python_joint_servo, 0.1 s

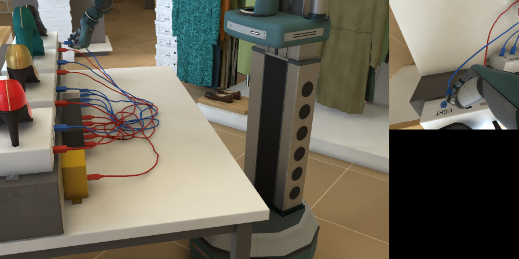R joints 44 58 79 6 -149, 563 -531 159, 42 -84 -33, 15 43 -89, 2, tips 16 36 124, 16 59 126, 6 46 62. Torso joints 699. Base. Camera 1215 1303 628, -52 -75 -41, -83 56 2
arm.servo_j([0.771, 1.012, 1.386, 0.104, -2.596])
arm.gripper.move(0.002)
arm.move_thumb(0.016, 0.036, 0.124)
arm.move_index(0.016, 0.059, 0.126)
arm.move_middle(0.006, 0.046, 0.062)
torso.move(0.699)
base.move(0.000, 0.000, 0.000)

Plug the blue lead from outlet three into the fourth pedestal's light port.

arm.servo_j([0.791, 1.029, 1.363, 0.092, -2.619])
arm.gripper.move(0.000)
arm.move_thumb(0.016, 0.043, 0.122)
arm.move_index(0.017, 0.050, 0.123)
